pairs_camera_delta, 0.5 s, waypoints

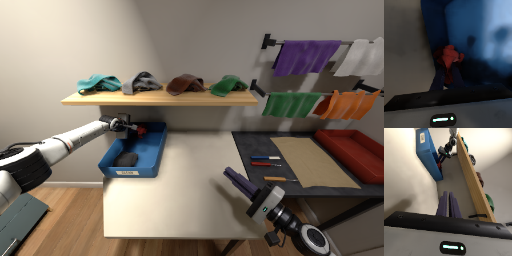R 139 168 489, -63 -47 62, 30 -88 -37, 7. L -358 6 809, 0 11 99, 0 99 -11, 21. Base. Head 0 38. Camera 577, 0 -79 -61

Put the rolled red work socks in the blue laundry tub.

R: position x=+0 y=+0 z=+0 grip=+2 | L: position x=+0 y=+24 z=+0 rotation rx=+0.1 ry=+0.0 rz=+0.0 grip=-3
